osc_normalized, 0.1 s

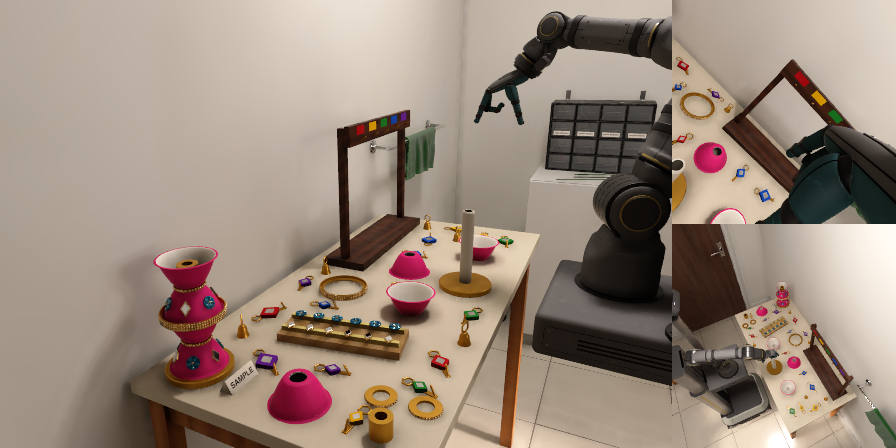R 347 -180 389, 0 0 -100, 100 0 0, 61, tips 13 -11 103, 13 89 104, 5 37 67. Base. Camera 53 1031 537, 50 -81 -31, -86 -51 -3

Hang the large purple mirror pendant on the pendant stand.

[0.000, 0.000, 0.000, 0.000, 0.000, 0.000, -0.50, 0.000, 0.000, 0.000, 0.000, 0.000, 0.000, 0.003, 0.010, -0.006, 0.000, 0.000, 0.000]
